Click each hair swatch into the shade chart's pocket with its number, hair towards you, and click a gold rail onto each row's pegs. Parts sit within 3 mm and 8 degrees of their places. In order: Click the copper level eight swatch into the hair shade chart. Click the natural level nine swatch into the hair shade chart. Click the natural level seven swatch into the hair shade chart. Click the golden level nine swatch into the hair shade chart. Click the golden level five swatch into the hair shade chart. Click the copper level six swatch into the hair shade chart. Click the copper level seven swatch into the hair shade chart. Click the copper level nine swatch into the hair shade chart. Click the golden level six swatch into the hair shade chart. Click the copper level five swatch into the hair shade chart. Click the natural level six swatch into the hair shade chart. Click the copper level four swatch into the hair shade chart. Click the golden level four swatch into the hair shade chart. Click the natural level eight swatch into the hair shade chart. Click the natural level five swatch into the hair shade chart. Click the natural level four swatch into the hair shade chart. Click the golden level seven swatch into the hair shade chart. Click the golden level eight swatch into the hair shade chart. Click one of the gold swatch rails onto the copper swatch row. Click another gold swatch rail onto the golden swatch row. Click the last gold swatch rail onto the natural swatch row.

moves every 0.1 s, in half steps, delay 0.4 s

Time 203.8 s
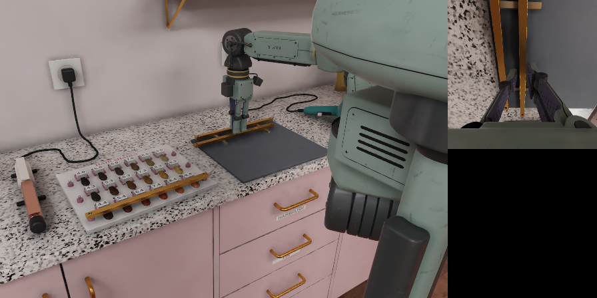C527 R511607503500600500555500416021e576546440

R500512500
R500508502
R500506500
hold
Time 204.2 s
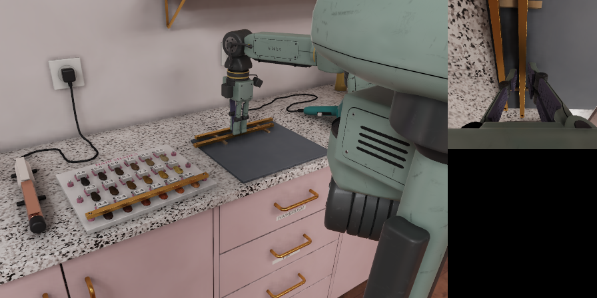C527 R511609503500600500555500416021e576546440

R502500500500500498500
hold
R500500500500500500480
hold
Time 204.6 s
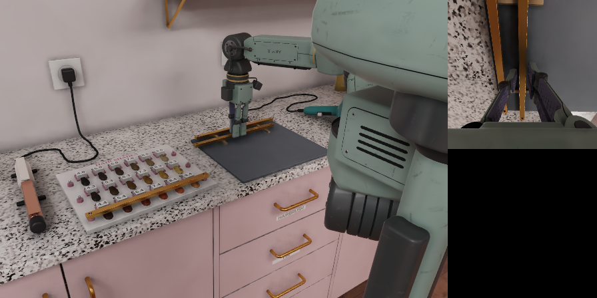C527 R511611503500600500555500416021e576547440

hold
hold
hold
hold
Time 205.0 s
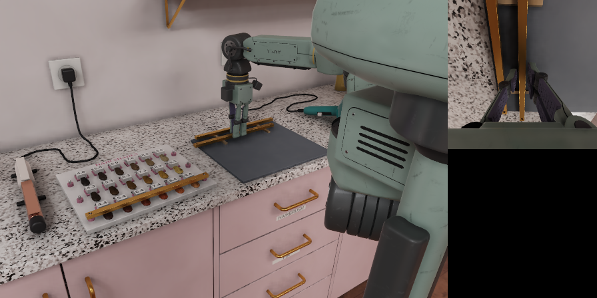C527 R511611503501600500555500416019e576547440

hold
hold
R500484500
R497468497
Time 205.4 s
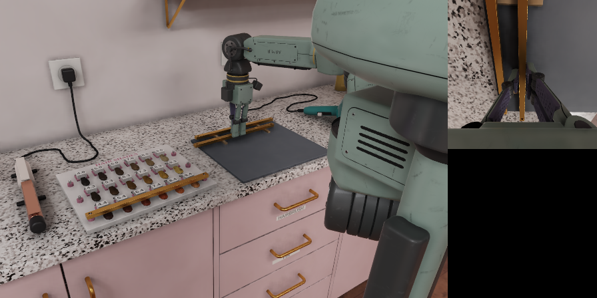C527 R511611503500600500555500416013e576547440

R483458482
R465462462e495484497
R449474444e494494501
R437486431500498500500e489494502
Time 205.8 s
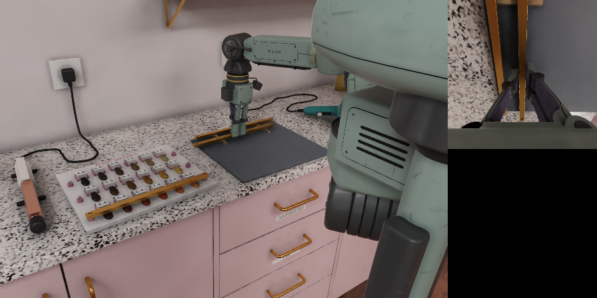C527 R511610503500600500555500416012e576547440

R432496426e483494502
R429498421498498500500e479512510
R429500421e475516511
R432500426e470504508
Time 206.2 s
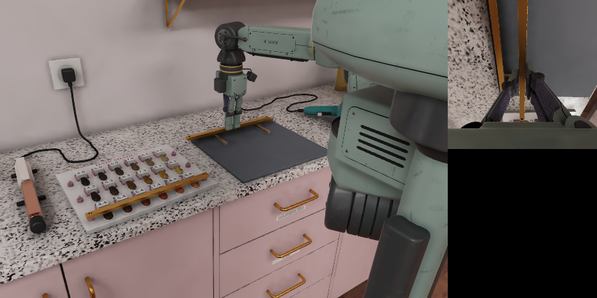C527 R505602496500600501555500416012e575543439

R429500423
R429498421
R429500421500498500500
R431500423
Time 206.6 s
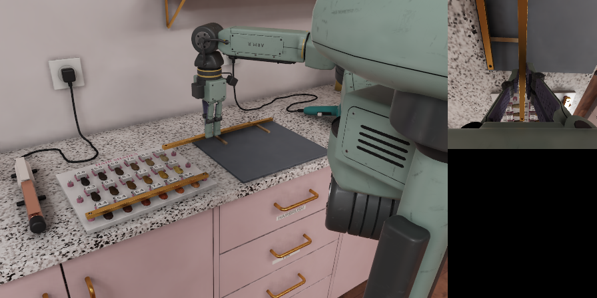C527 R491602480501600500556500417012e571544440

R429500423
R429500423
R429500423
R432502426
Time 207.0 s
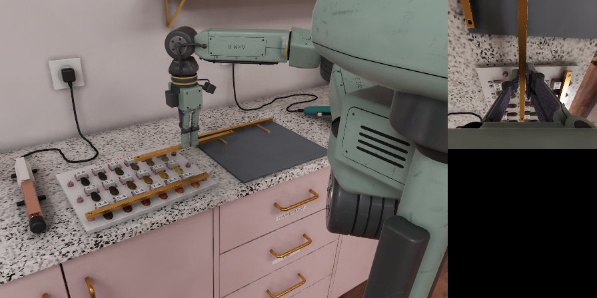C527 R476602464501600500556500417012e563542441

R442508436500498500500
R454514447e457512501
R472518467e475514503
R485520484
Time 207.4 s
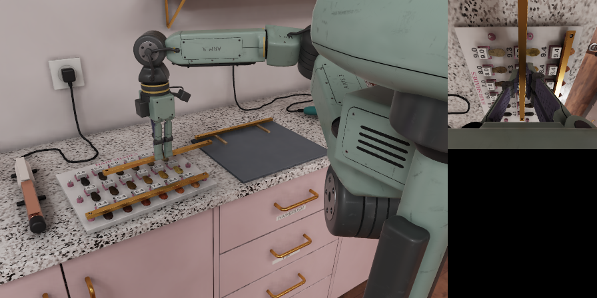C527 R461602448501600500556500417012e550540441

R495514495
hold
hold
hold
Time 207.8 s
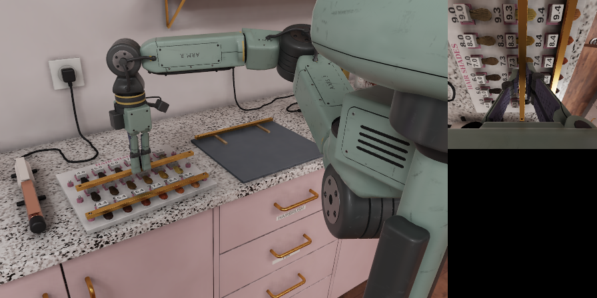C527 R451604437501600501557500418012e540541440

R500504500500498502500
R500508500
R502508502
R500508502
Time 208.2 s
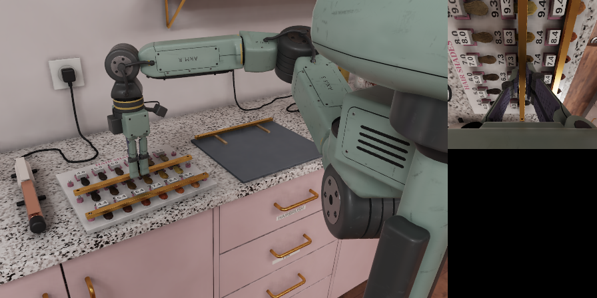C527 R450606436501600500557500418012e540542441

R500508500
R500508500
R500506500
R500504500
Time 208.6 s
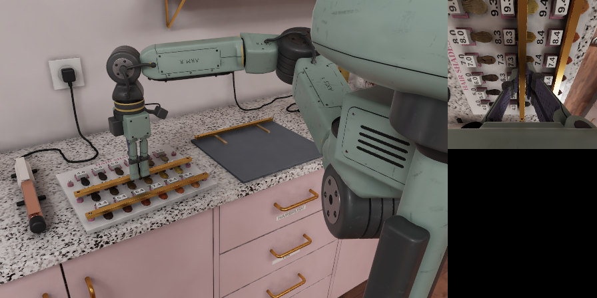C527 R450607436500600500558500418012e540543441

R500502500
hold
hold
R500508500
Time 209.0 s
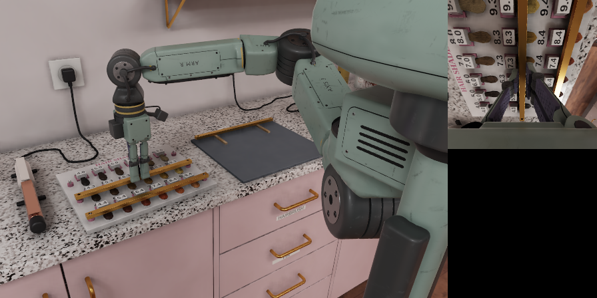C527 R450609436500600500558500418012e540543441

R500516500
R500520500
R500526500
R500528500
R500524500
R500514500498500500500
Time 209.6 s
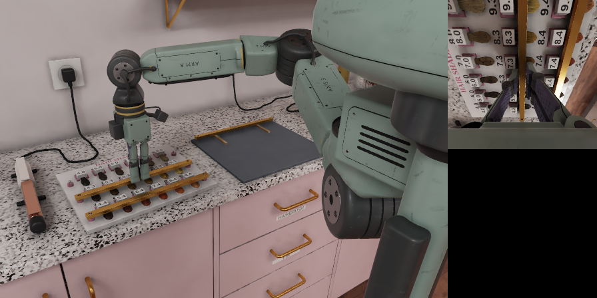C527 R450609436500600500558500418012e540544441

R500504500498500500509
R500500500
hold
R500498500
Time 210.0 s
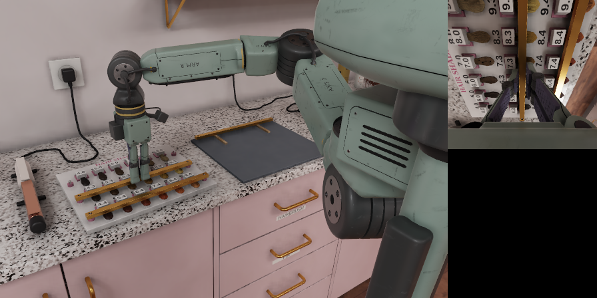C527 R450610436500600501558501418012e540544441

R500496500500500500510
R500496500500500500505
R500496500
R500492500
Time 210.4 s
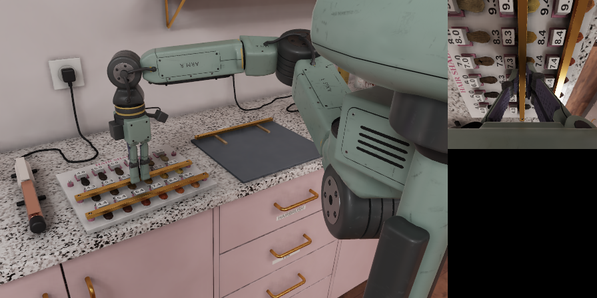C527 R450610436500600500558500418013e540544441

R500486500
R500488500
hold
hold
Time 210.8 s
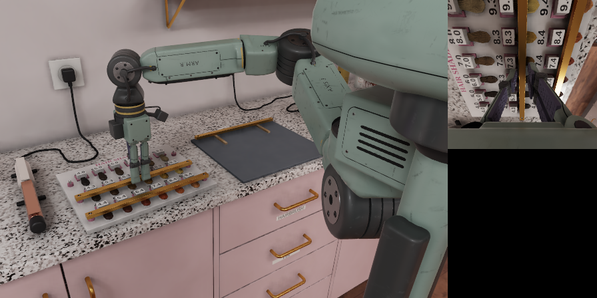C527 R450609436500600500558500418018e540543441

hold
R502486502
R506472510500500500503
R524474532
R541488554
